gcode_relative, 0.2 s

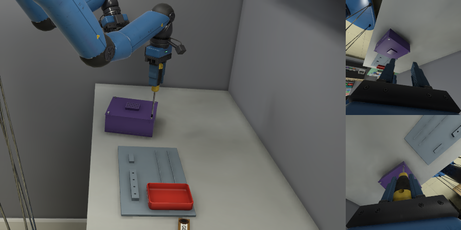R 573 32 214, 0 0 -100, -86 -52 0, 32. L 588 329 247, 11 -59 -80, 99 7 9, 44. Base. Camera -185 -1236 735, 51 76 -40, 85 -51 11

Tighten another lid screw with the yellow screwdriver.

T1 G91 G1 X-1.2 Y-0.3 Z-0.7 A0.0 B0.0 C-24.7 S0.0
